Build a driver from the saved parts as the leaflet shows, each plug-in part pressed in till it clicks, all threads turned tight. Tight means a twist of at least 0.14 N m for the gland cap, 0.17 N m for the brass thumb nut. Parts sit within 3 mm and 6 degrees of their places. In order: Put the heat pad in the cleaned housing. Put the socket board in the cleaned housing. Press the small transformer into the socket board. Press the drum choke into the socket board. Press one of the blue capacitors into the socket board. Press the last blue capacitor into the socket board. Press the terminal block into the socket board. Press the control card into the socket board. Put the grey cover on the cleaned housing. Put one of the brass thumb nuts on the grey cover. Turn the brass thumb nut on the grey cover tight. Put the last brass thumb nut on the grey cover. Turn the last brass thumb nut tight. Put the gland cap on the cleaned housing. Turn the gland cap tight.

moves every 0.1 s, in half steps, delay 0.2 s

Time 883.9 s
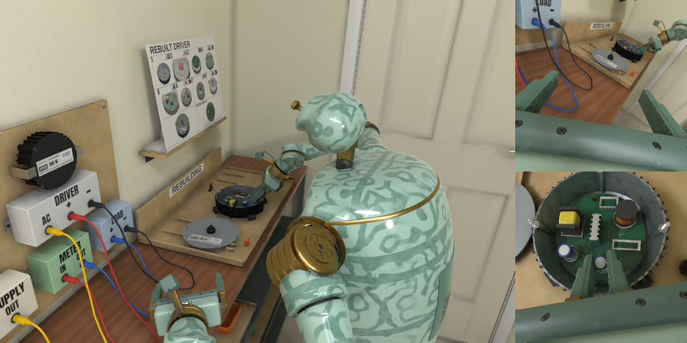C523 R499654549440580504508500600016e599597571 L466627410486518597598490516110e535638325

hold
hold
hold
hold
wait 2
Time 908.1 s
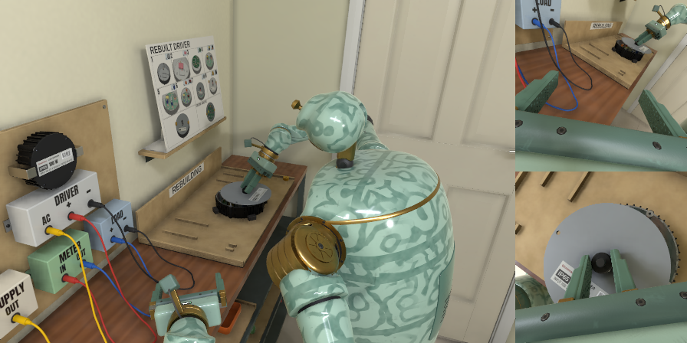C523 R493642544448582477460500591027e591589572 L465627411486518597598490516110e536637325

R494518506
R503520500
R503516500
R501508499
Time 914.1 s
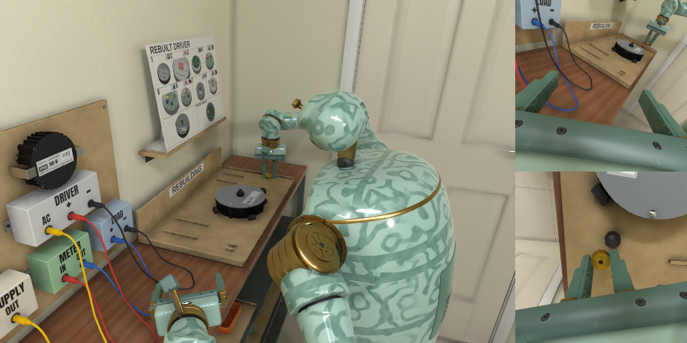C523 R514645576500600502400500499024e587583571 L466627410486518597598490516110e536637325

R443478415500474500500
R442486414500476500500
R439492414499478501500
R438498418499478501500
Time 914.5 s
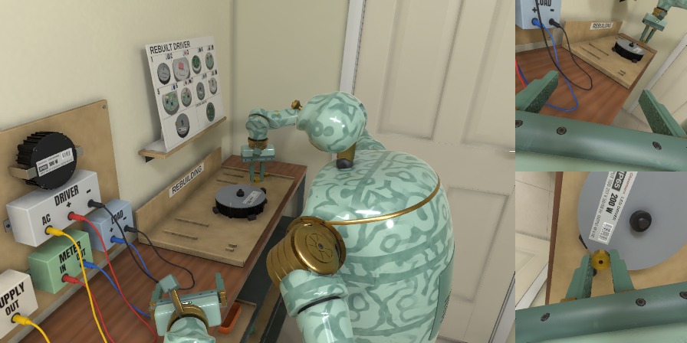C523 R502640557500600502402501479024e574578569 L466627410486518597598490516110e535638325

R441502424499480501500
R442506431497484500500
R456508448497488500500
R472506466
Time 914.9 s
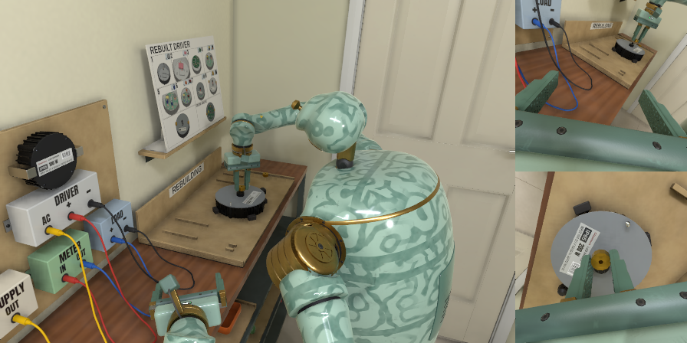C523 R489640540500600501407501465024e558576565 L465627410486518597598490516110e536638325

R487502484500498503500
R496500496
hold
hold
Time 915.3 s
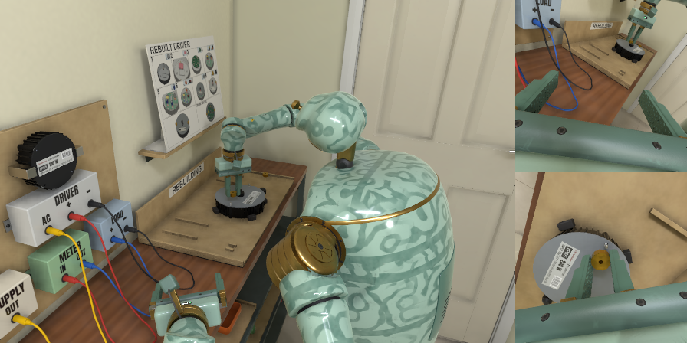C523 R483641533500600500408500461024e549576561 L465627410486518597598490516110e536638325

R496508493499500499500
R490518487
R492524492
R497522497
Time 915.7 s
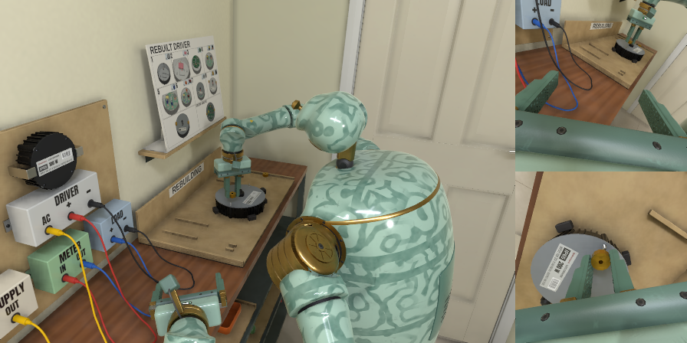C523 R483642533500600500408500461024e549577561 L466627410486518597598490516110e536638325

R503520500500500500500
R503516500
R501512499
R501506499500506500500
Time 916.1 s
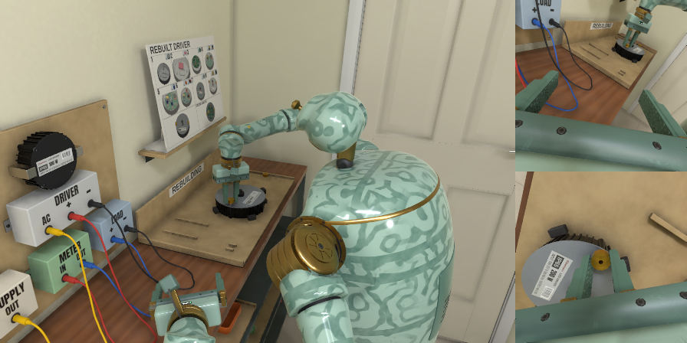C523 R481647532500600500408500461024e547579561 L466627410486518597598490516110e536638325

R500500500500542500500
R500500500500582500500
R500500500500600500500
R500500500500602500500
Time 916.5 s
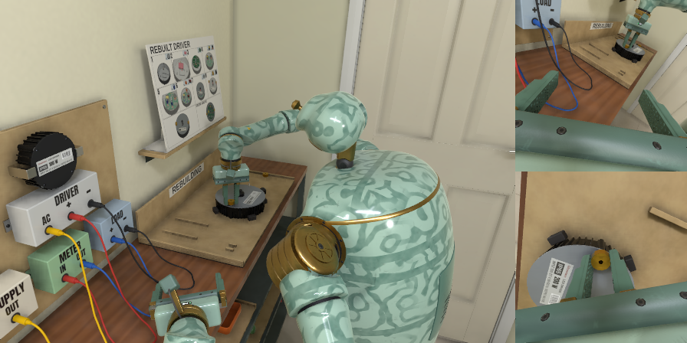C523 R482648532501600500402501481024e546580561 L466627410486518597598490516110e535638325

R499500499500602500500
R499500499499604501500
R499500499500604503500
R497500500501602501500
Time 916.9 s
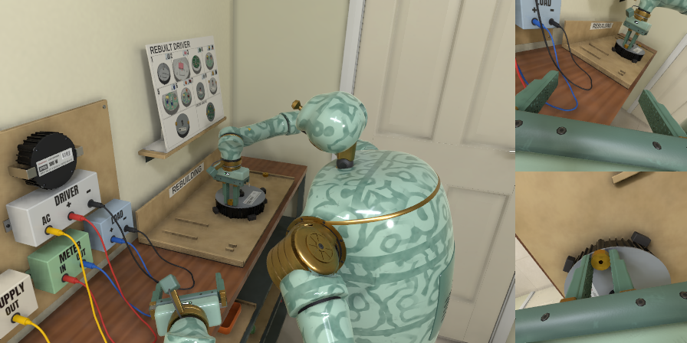C523 R482648531501600500416501555024e547583561 L466627410486518597598490516110e535638325

R497500500500602500500
R497500500500604503500
R497500500501604501500e501506501
R497500503501602501500
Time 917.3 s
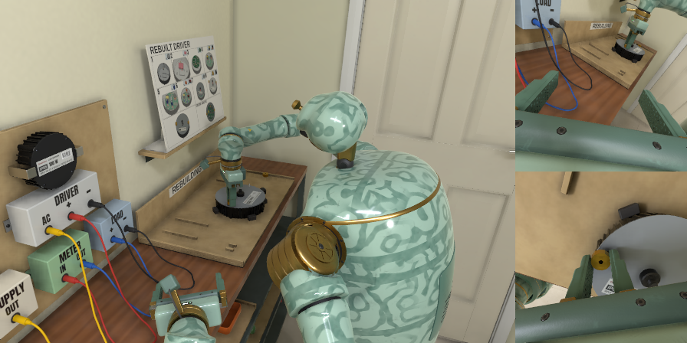C523 R482648531501600500478501598024e547585562 L466627410486518597598490516110e536638325

R497500503501602501500
R499500501501604501500
R499500501501604501500
R499500501500602500500
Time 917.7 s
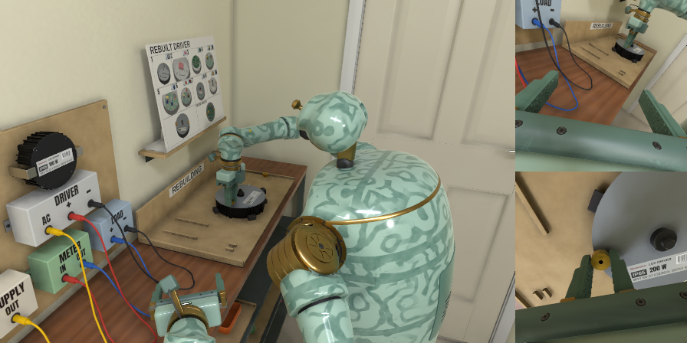C523 R482648531501600500553500585024e547588562 L466627410486518597598490516110e536637325

R499500501500602500500
R500500503501604501500
R501500501501604501500
R501500501500602500500
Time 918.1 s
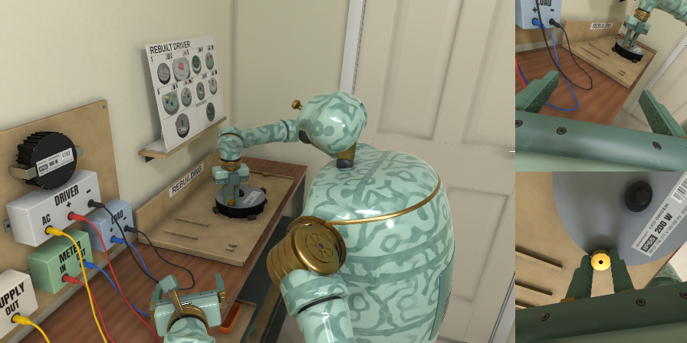C523 R482648531501600500597499524024e546591563 L465627410486518597598490516110e536637325

R501500501500602500500
R501500501500604500500
R501500501500604500500
R503500500500602500500
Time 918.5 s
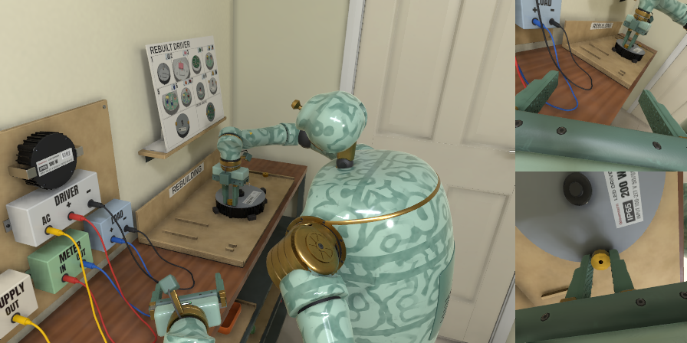C523 R481648531501600500586499449024e546595563 L465627410486518597598490516110e536637325

R503500500500602500500
R503500500501596501500
R501500499501560501500
hold
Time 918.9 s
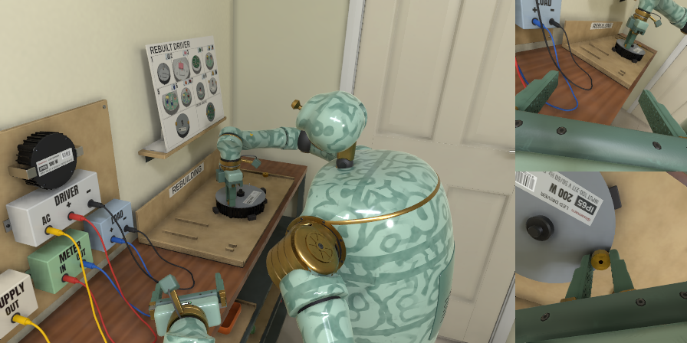C523 R482648532501600500526500404024e546600563 L465627410486518597598490516110e536637325

R501500499500502500500
hold
R501500499500500500510
R501500499500500500507
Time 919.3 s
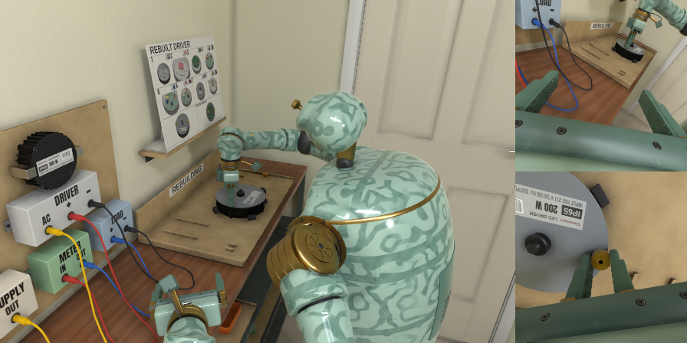C523 R482648532501600500509500400024e546601563 L465627411486518597598490516110e536637325

hold
hold
R500498500500492500500
R500498500500454500500
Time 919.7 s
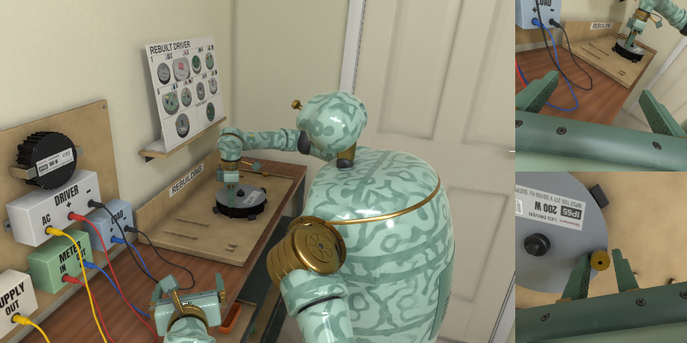C523 R482648531501600500509500400031e546601563 L465627410486518597598490516110e536637325

R500498500500414500500
R501498501500394500500
R503500500500392500500
R501500499500392500500
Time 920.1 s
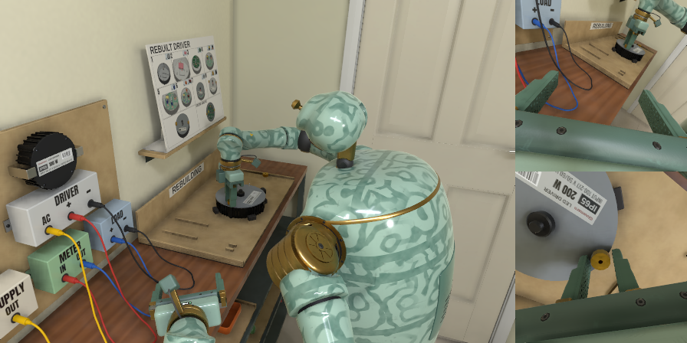C523 R482648531501600500550499413031e546599563 L465627410486518597598490516110e536637325

R500498500500392500500
R500498500500392500500
R500498500500392500500
R500498500500390500500
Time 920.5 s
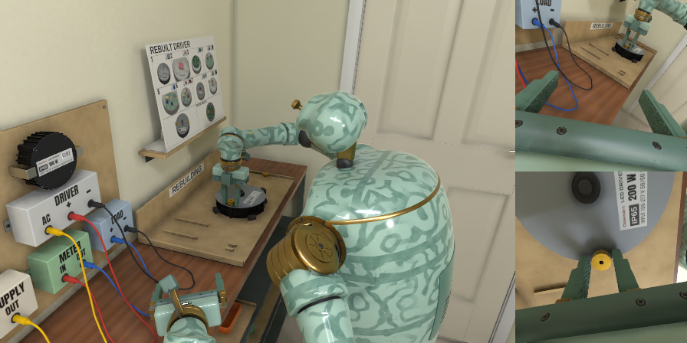C523 R482648531501600500595499468031e546595563 L465627410486518597598490516110e536637325

R501500499500390500500
R501498499500392500500
R500498500500392500500
R500498500500392500500
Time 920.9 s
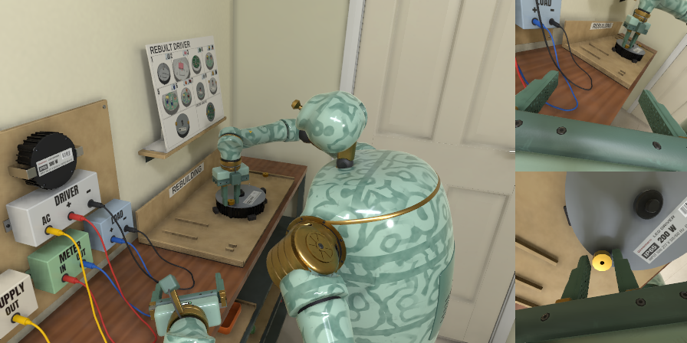C523 R482648531501600500583499556031e546590563 L465627410486518597598490516110e536637325

R500500500500392500500
R501498499500392500500
R501500499500390500500
R500500500500390500500
